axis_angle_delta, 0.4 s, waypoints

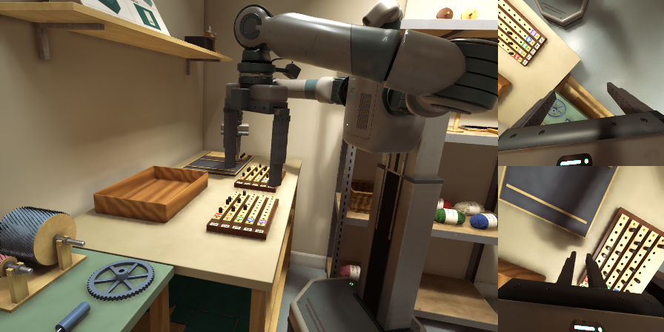R 535 -373 888, -1 -8 -100, -99 11 0, 25. L 603 459 1065, 0 -1 -100, -50 87 0, 128. Base. Camera 708 1022 1229, -17 -95 -26, -99 16 5

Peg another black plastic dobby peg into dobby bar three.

right position: -0.6 -16.9 0.0; rotation: -0.29 0.00 0.96 6.5
left position: 0.0 0.0 0.0; rotation: 0.89 0.45 0.00 0.1
base: 0.0 0.0 0.0
